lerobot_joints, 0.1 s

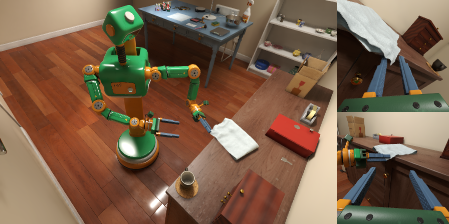R joints 64 -13 -93 60 1 10 -115, 349 302 829, 9 99 -11, 100 -9 0, 80. L joints 18 101 -90 106 -63 -70 32, 336 496 793, 91 39 -10, 35 -63 70, 28. Torso joints 634. Camera 908 200 1554, -69 6 -72, 4 100 5
{"right_j1.pos": 64.2, "right_j2.pos": -13.0, "right_j3.pos": -93.5, "right_j4.pos": 59.5, "right_j5.pos": 0.7, "right_j6.pos": 10.0, "right_j7.pos": -115.1, "right_grip.pos": 100, "left_j1.pos": 17.7, "left_j2.pos": 101.0, "left_j3.pos": -89.7, "left_j4.pos": 106.3, "left_j5.pos": -63.1, "left_j6.pos": -70.3, "left_j7.pos": 32.0, "left_grip.pos": 35, "t1.pos": 633.6}

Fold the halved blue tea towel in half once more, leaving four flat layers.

{"right_j1.pos": 64.1, "right_j2.pos": -13.0, "right_j3.pos": -93.5, "right_j4.pos": 59.5, "right_j5.pos": 0.7, "right_j6.pos": 10.0, "right_j7.pos": -115.1, "right_grip.pos": 100, "left_j1.pos": 17.7, "left_j2.pos": 101.1, "left_j3.pos": -89.7, "left_j4.pos": 106.3, "left_j5.pos": -63.1, "left_j6.pos": -70.0, "left_j7.pos": 32.0, "left_grip.pos": 0, "t1.pos": 633.6}
